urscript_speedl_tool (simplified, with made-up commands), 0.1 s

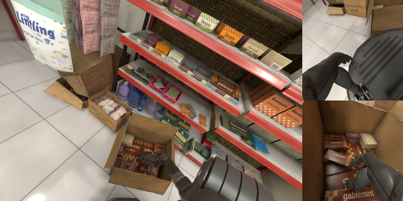R 258 912 203, -11 95 -28, -71 12 69, 49, tips 15 13 124, 25 75 125, 6 80 126, -10 40 66, -22 39 59. L -61 746 -222, 34 93 -16, 44 -31 -85, 96, tips 15 12 123, 21 -106 124, 4 -106 125, -13 -107 122, -28 -104 102. Base. Head -48 29. Camera 1050, 25 69 67, 94 -34 0

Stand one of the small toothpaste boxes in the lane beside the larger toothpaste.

right: speedl(in_tool([0.024, -0.002, -0.063, 0.00, 0.00, 0.00]), a=5)
right: rq_move(120)
right: set_thumb([0.000, 0.000, 0.000])
right: set_index([-0.010, 0.026, 0.005])
right: set_middle([0.000, 0.000, 0.000])
right: set_ring([0.000, 0.000, 0.000])
right: set_little([0.000, 0.000, 0.000])
left: speedl(in_tool([0.000, 0.000, 0.000, 0.00, 0.00, 0.00]), a=5)
left: rq_move(0)
left: set_thumb([0.000, 0.000, 0.000])
left: set_index([0.000, 0.000, 0.000])
left: set_middle([0.000, 0.000, 0.000])
left: set_ring([0.000, 0.000, 0.000])
left: set_little([0.000, 0.000, 0.000])
set_base([0.000, 0.000, 0.00])
set_head([0.00, 0.00])
